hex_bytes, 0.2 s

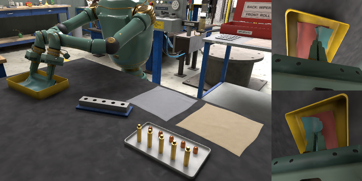R -594 421 1105, -35 90 -25, 50 41 76, 7. L -465 416 1020, -22 91 -34, -50 -41 -76, 2. Base. Camera 486, 0 44 90, 100 0 0

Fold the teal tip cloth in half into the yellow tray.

7F28C08547458107DBFED80274785B8C2802802FFF800800800
